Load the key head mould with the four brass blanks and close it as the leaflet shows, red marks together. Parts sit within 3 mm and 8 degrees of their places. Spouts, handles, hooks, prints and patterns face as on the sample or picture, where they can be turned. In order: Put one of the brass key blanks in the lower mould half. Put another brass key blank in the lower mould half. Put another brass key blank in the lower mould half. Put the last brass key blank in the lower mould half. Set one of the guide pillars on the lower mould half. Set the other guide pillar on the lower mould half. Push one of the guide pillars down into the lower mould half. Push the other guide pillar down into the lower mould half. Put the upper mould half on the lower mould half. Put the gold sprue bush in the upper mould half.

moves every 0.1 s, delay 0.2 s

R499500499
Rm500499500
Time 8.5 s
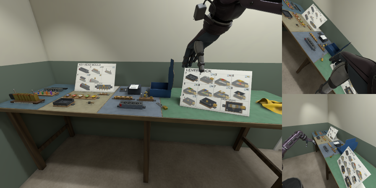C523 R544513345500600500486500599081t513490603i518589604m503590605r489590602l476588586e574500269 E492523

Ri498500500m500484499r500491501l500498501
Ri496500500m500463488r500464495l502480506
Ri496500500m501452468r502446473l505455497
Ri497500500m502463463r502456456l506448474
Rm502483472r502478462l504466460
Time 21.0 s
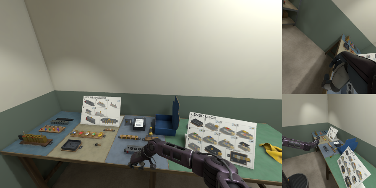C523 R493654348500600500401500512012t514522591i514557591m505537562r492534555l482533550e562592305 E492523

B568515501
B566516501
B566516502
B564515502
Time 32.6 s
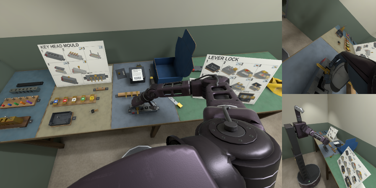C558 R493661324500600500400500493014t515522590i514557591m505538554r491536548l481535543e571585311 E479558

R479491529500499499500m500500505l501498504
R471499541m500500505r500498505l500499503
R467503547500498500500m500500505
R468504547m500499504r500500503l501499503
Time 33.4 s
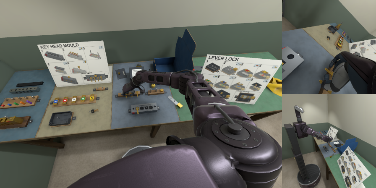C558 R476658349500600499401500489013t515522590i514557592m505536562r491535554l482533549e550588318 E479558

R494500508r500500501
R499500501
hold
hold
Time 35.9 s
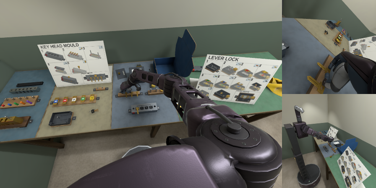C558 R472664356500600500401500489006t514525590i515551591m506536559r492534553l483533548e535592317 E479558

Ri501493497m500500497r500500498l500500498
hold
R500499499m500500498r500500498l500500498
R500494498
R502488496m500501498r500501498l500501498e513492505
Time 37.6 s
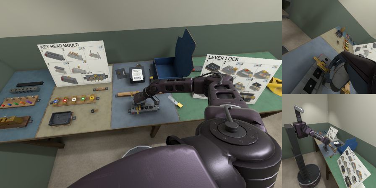C558 R497658328500600500401500489006t515526591i515551591m506537553r492536547l482535543e574583311 E479558

R500500498
hold
R499500499
hold
hold
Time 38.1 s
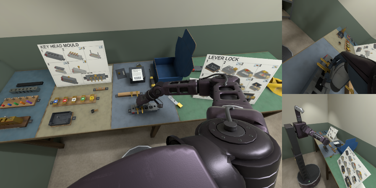C558 R500658325500600500401500488006t515526591i515551591m506537553r492536547l482535543e577582309 E479558

R499502500
R499505500
R499507499
R499506499
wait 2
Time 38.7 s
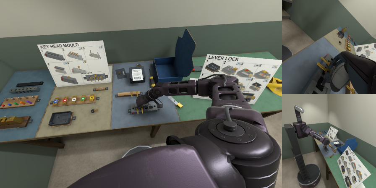C558 R500660325500600500401500488006t515526591i515551591m506537553r492536547l482535543e576583309 E479558

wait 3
Rt500504498i501496498
Rt500501500i500499500
Rt500498500i500502500
Rt500495500i500505500
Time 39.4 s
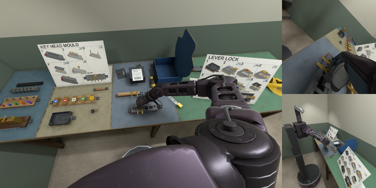C558 R500661325500600500401500488006t515525591i515551591m506537553r492536547l482535543e576583309 E479558

hold
Rt500498500i499504500m500499504r500500503l501498502
Rm500500505r500499503l500499502
Rm500500505r500498504l500498504
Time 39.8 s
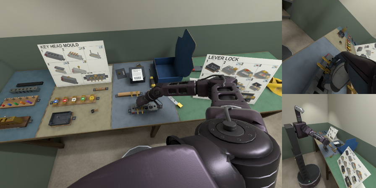C558 R500660325500600500401500488012t515522591i515555591m506537553r492536547l482535543e576583309 E479558

Rm500500505r500498503
Rl501499503
R498495501r500500502
R496487504e500492505
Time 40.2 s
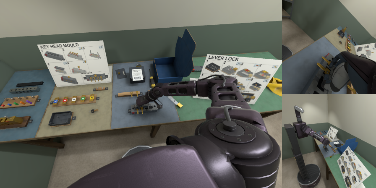C558 R500660325500600500401500488012t515522591i514556591m506537559r492534551l482533547e576583309 E479558

R490485515r500500502l500500501
R482492530m500500501l500500501
R475499542r500500502l500500501
R471503547m500500501l500500501
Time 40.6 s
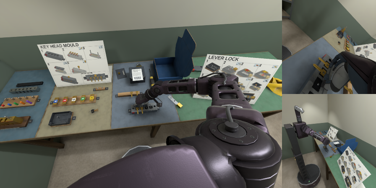C558 R499657327500600500401500488012t515522591i514556591m506537561r492534553l482533548e575581311 E479558

R471504547l500500501
R472504546
R476502539m500500501
R482501529
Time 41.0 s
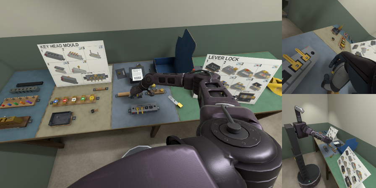C558 R489657344500600499401500488012t515522591i514556591m506536562r492534555l482533550e561585316 E479558

R489501517
R495500507
hold
hold
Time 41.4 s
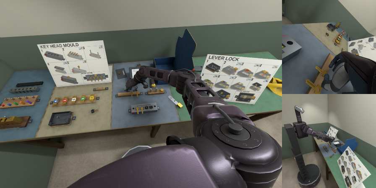C558 R482658356500600499401500488012t515522591i514556591m506536562r492534555l482533550e547588319 E479558

R500500499
hold
hold
hold
R500507500
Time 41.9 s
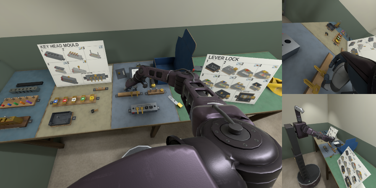C558 R481658357500600500401500488012t515522591i514556591m506536563r492534555l482533550e546588319 E479558

R501514500501501500500
R501516500
R500511499
R500505499
hold
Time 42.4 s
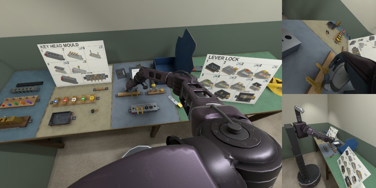C558 R482663357500600500401500489012t515522591i514556591m506536563r492534555l482533550e544590318 E479558

hold
Rt500505500i501495500
hold
hold
Ri500495500
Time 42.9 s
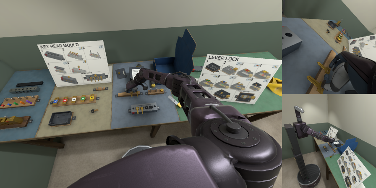C558 R482664357500600501401500489011t515523591i514556591m506536563r492534555l482533550e543591317 E479558

Rt499500500i500497500
Rt500500499i500498499m500500499
Rt501503497i501496497m500500497r500500498l500500498
Rt501506496i501494496l501500498
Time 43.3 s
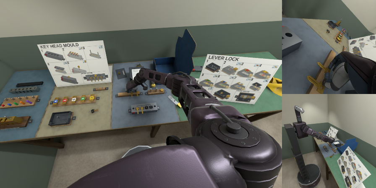C558 R482664357500600501401500489006t514526591i515551592m506536563r492534555l482533550e544591318 E479558

R499500499m500500497r500500497
Rt500508497i501493497m500500497l501501498
Rr500500498
Rm500500497r500500498l500500498
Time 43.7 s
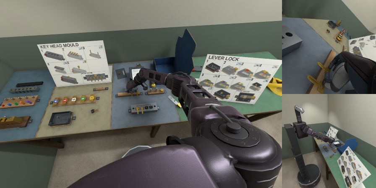C558 R482664357500600501401500489006t515525590i515551591m506537560r492534553l482533548e543591317 E479558

Rr500500498l500500498
hold
R500497499m500500498r500500498l500500498
R500492498e506492503
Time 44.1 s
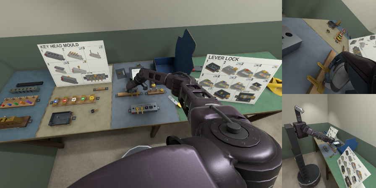C558 R482664357500600501401500489006t515525590i515551591m506537556r492534550l482533545e543591318 E479558

R505485493
R512480484m500501498r500501499l500501499
R520482473
R527487464
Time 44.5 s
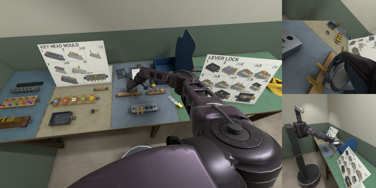C558 R483661356500600501401500489006t514525590i515551591m506537554r492534549l482533544e546589318 E479558

R531494459
R533499458r499501499l500501499
R533502458499499500500
R531503459e536490483
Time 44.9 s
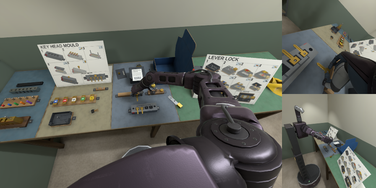C558 R493657343500600501401500489006t514525590i515551591m506538553r492535548l482534543e563584316 E479558

R527503464e529490485
R521502473e522491488
R513501482
hold
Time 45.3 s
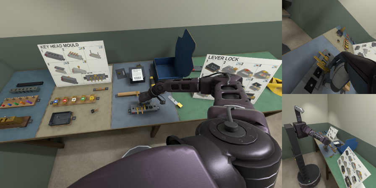C558 R505658329500600501401500489006t514525590i515551591m506538553r491535547l482535543e577581309 E479558

hold
hold
hold
hold
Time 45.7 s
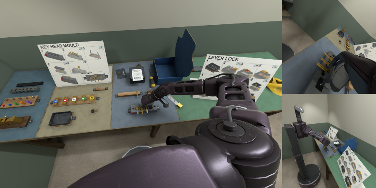C558 R508658325500600500401500489006t514525590i515551591m506538553r491535547l482535543e581579307 E479558

R499502500
R499505500
R499507500
R499506500
hold
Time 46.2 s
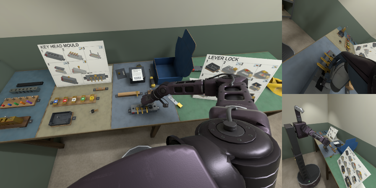C558 R507659326500600500401500489006t514525590i515551591m506538553r491535547l482535543e581580307 E479558

hold
R499500499
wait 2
Rt501504498i501496498
Rt500499500i500499500
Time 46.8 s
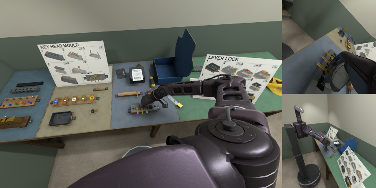C558 R507661326500600500401500489006t514525590i515551591m506538553r491535547l482535543e580581307 E479558

Rt500498500i500502500
Rt499495500i499505500
Rt499497500i499506500m500500501r500500501l500500501
Rt500498500m500499504r500500502l500499503
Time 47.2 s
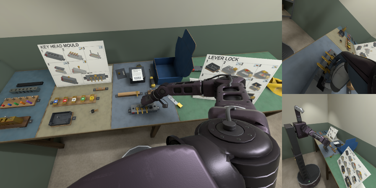C558 R507661326500600500401500489008t515524590i515551591m506538553r491535547l482535543e580581307 E479558

Rl500498502
Rl500499502
Rr500499501
hold
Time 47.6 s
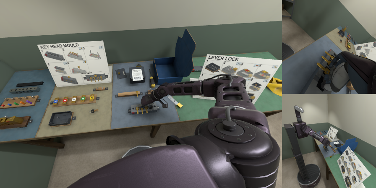C558 R507661326500600500401500489013t514521590i514556591m506537556r491535549l481534545e580581307 E479558

R499495501
R497487504
R492485514m500500501r500500502l501500501
R484491529m500500503r500499502l501499502
R478499542m500500504r500499503l501499503
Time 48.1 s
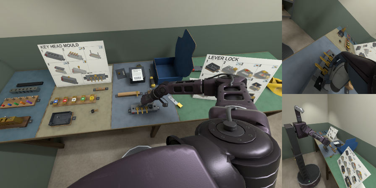C558 R507658327500600500401500488013t514521590i514557591m506537557r491534550l481534546e580580307 E479558

R474503549m500500504
R474504549r500500502l500499502
R475504546r500500502l500500502
R480502538m500500501
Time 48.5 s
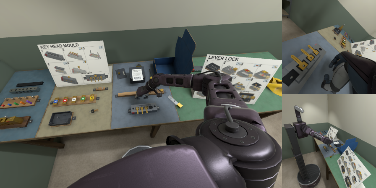C558 R499658343500600500401500488013t514521590i514557591m506536561r492533553l482533548e571583312 E479558

R485502529
R490501518e478501507
R495500509e489499504
Re498498502
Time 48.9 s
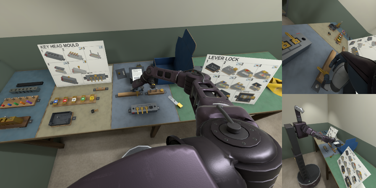C558 R492659356500600499401500488013t514521590i514557591m506536562r492533555l482533550e556587317 E479558

hold
hold
hold
R500507499
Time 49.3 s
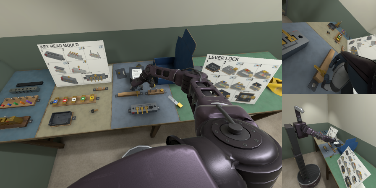C558 R491658358500600500401500488013t514521590i514557591m506536562r492533555l482533550e553586318 E479558

R501515498
R501516498500501500500
R500511498
R499505499
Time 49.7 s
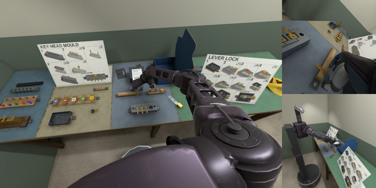C558 R492662358500600500401500489013t514521590i514557591m506536562r492533555l482533550e552588318 E479558

hold
hold
Rt500505500i500496501
hold
Ri500496500
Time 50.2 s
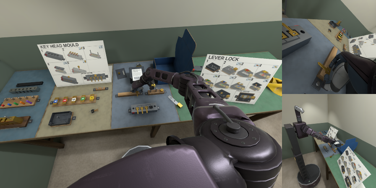C558 R492664358500600500401500489013t514521590i514556591m506536562r492533555l482533550e550589317 E479558

Ri500495500
Rt500502500i500495500
Rt500499500i500499500
Rt500501499i500498499
